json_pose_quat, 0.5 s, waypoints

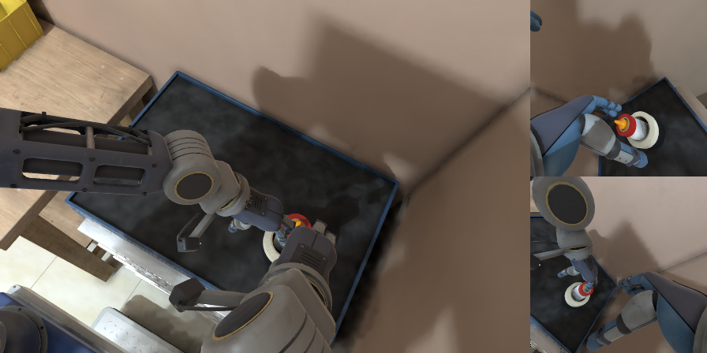R 517 -244 394, 0 0 -100, 100 0 0, 81, tips 13 -10 103, 18 89 104, 3 90 105, -11 90 102. L 586 -176 232, 0 0 -100, -37 93 0, 74, tips 13 4 105, 20 -83 106, 5 -83 105, -8 -34 55. Camera 404 -229 850, 41 14 -90, 48 -88 8
{"right": {"position": [0.517, -0.244, 0.394], "rotation": [0.001, -0.707, -0.707, 0.001], "gripper": 0.081, "thumb": [0.013, -0.010, 0.103], "index": [0.018, 0.089, 0.104], "middle": [0.003, 0.090, 0.105], "ring": [-0.011, 0.090, 0.102]}, "left": {"position": [0.586, -0.176, 0.232], "rotation": [0.001, 0.187, -0.982, 0.001], "gripper": 0.074, "thumb": [0.013, 0.004, 0.105], "index": [0.020, -0.083, 0.106], "middle": [0.005, -0.083, 0.105], "ring": [-0.008, -0.034, 0.055]}}

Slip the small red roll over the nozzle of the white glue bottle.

{"right": {"rotation": [0.000, -0.707, -0.707, 0.001]}, "left": {"position": [0.532, -0.133, 0.241], "rotation": [0.003, 0.187, -0.982, 0.000], "thumb": [0.012, 0.004, 0.105], "middle": [0.005, -0.084, 0.105]}}
